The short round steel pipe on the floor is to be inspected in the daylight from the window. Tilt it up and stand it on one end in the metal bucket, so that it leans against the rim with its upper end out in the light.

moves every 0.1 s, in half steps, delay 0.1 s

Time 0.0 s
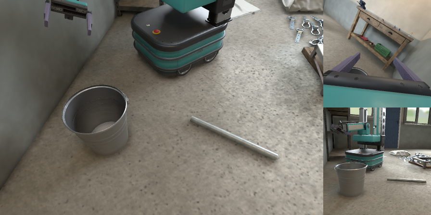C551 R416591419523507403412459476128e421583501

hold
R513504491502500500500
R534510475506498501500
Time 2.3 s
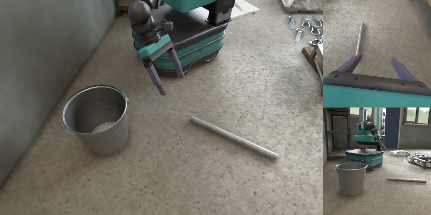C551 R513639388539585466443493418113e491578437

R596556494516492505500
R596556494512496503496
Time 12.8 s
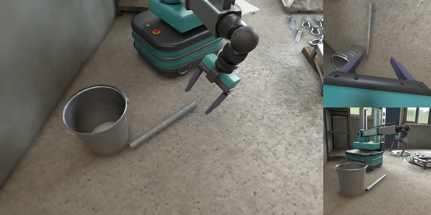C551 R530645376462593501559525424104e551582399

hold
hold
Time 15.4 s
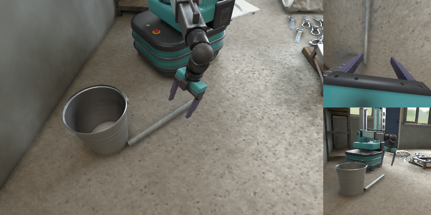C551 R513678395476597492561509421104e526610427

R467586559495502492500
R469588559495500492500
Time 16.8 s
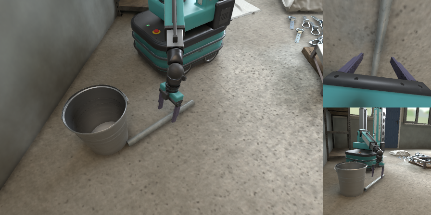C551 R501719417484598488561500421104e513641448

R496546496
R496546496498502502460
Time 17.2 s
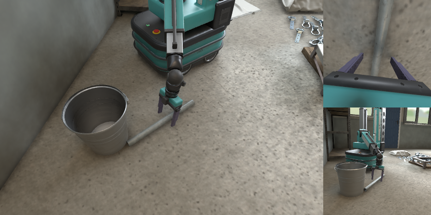C551 R500728416483598487560500420104e513649447

R500512500
R500504500
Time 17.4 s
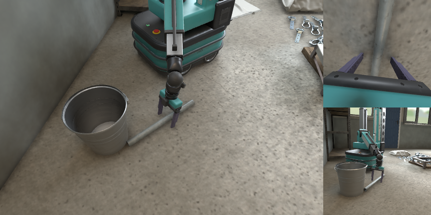C551 R500729416483598488560500420090e512650447

R500500500500500500468
R500500500500500500460
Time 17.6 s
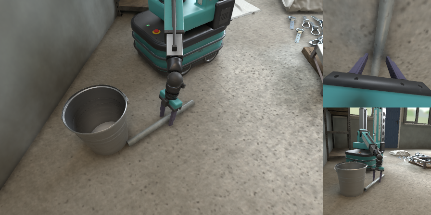C551 R500729416483598488560500420064e512650447

R500500500500500500460
R500500500500500500460
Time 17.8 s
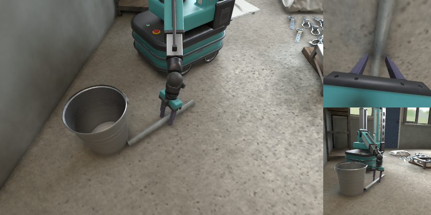C551 R500729416483598488560500420046e512650447

R500500500500500500460
R500500500500500500490
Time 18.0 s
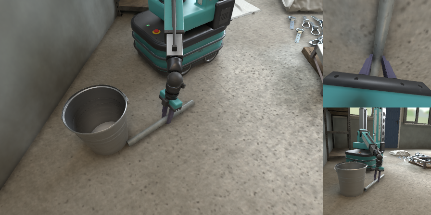C551 R500729416483598488560500420034e512650447

R500500500500500500490
R500500500500500500490
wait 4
R519492492502500498500
R543482482503500494500
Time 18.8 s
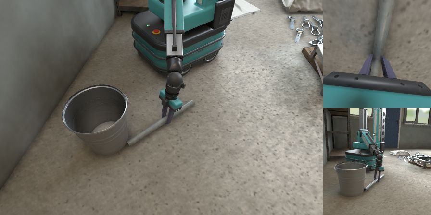C551 R500729416483598488560500420034e513650446

R564460470509500487500
R569432466514498481500
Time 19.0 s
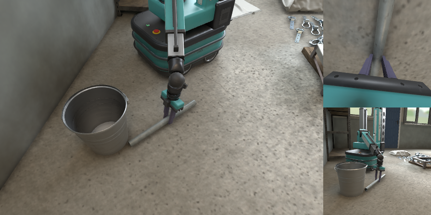C551 R506728414487599490560500420034e516647442

R565412466518500476500
R556402471520500472500
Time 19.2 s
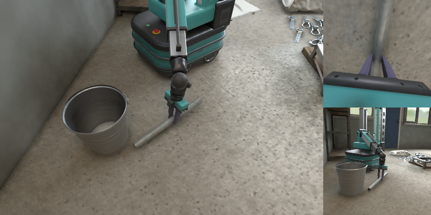C551 R513720410495600497561501420034e517640434

R544396474520500470500
R534390477520502470500
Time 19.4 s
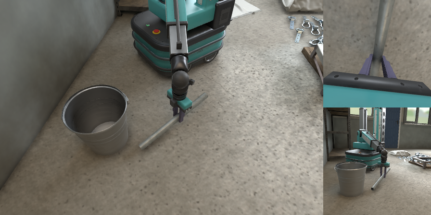C551 R519711407506600505560500420034e514632426

R524390480518510472500
R516392481514520475500
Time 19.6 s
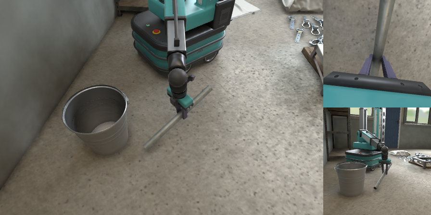C551 R522699405517598512559500420034e510624420

R508396481508526477500
R504400480504530480500
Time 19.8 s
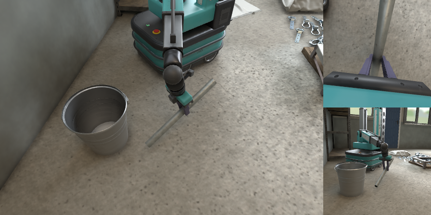C551 R524689403527595515552499415034e505617417

R500402480502532482500
R498406480501532484500
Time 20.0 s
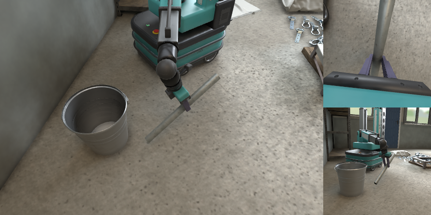C551 R524679401536592513542497409034e500610416

R494410480499534486500
R494412478497534488500
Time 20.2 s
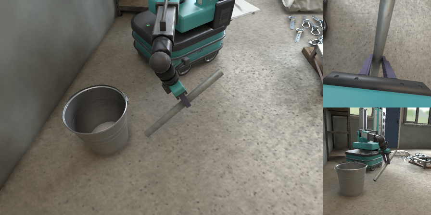C551 R524670399542590509530495405034e497603418

R490414479495536490500
R488416477493536491500
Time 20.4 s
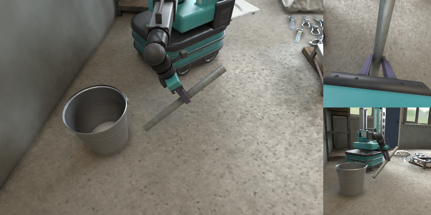C551 R523661397547588503517494402034e494597420

R486418477493536493500
R484420475494536495500
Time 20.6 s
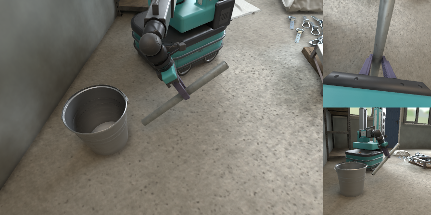C551 R522653394550587494503491400034e491591424

R484424473494536497500
R482424471494536497500
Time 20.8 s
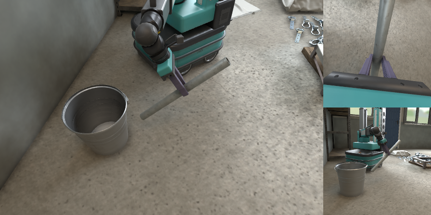C551 R520645392549586486489490401034e490585427

R479424468494538497500
R477426466494538497500
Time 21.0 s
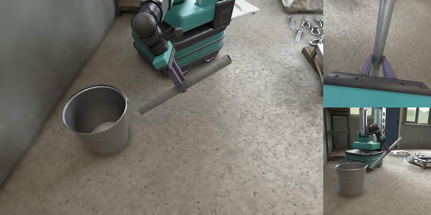C551 R519637389548585478476489404034e489579429

R475428464494536499500
R472430458494536501500
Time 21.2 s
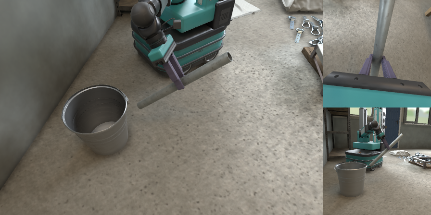C551 R516630385545584470462487408034e489574431

R468432451496538500500
R465436443496536498500
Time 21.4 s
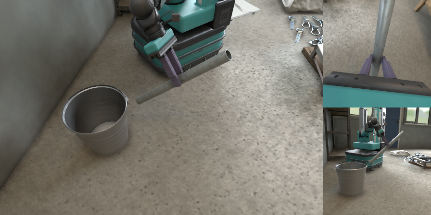C551 R513623380540584463450486414034e489568430

R462446435496530498500
R464460435498524500500
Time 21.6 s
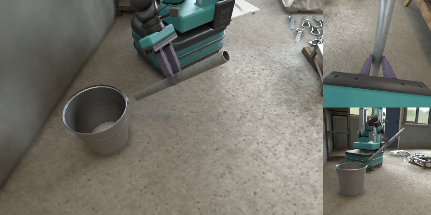C551 R509617374536583457439486422034e489564427

R474476450
R485486467498504500500
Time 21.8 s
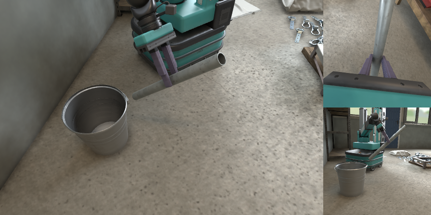C551 R506614367533583455433486427034e487561422

R493492485
hold
